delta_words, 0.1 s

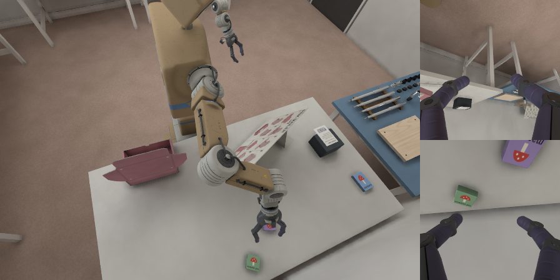R 253 891 60, 14 84 -52, 98 -3 22, 79, tips 0 -48 147, 0 48 147. L 207 882 1087, 51 81 -30, 50 1 86, 59, tips 0 38 146, 0 -38 146. Base. Camera 1023, 2 88 48, 100 -2 0

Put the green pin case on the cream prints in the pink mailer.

R left 25 down 33 near 30 tipnear 1 cw 9 tipleft 1 open 1t500500500i500500500 L right 0i500500500 B500500500
